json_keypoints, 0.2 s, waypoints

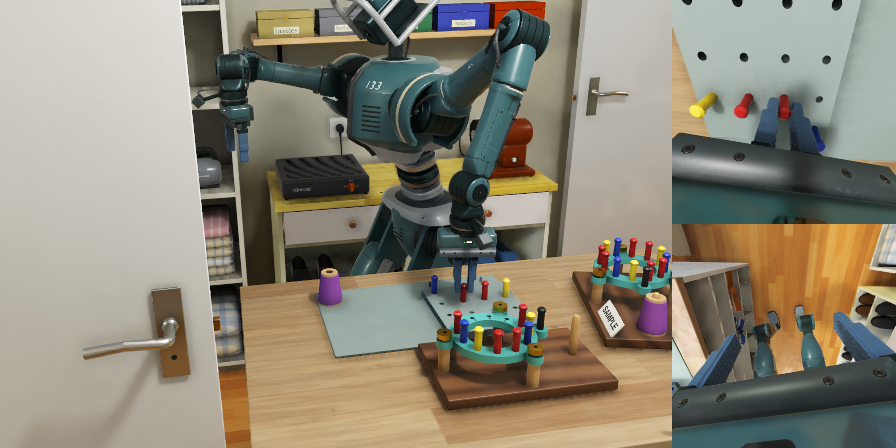R 437 -73 240, 0 0 -100, 0 -100 0, 110. L 138 502 55, 0 0 -100, 91 -42 0, 15. Base. Camera 859 1546 673, -36 -86 -36, -92 40 -3
{"right": {"points": [437.2, -72.9, 359.9, 437.2, -7.8, 240.0, 437.2, -137.8, 239.9]}, "left": {"points": [138.2, 502.9, 175.0, 154.3, 495.2, 55.0, 122.7, 509.7, 54.9]}, "base": [0.0, 0.0, 0.000]}

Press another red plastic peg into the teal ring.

{"right": {"points": [437.2, -72.8, 359.9, 437.2, -7.7, 240.0, 437.1, -137.7, 239.8]}, "left": {"points": [138.1, 502.8, 174.9, 147.5, 498.2, 55.0, 129.3, 506.6, 54.9]}}
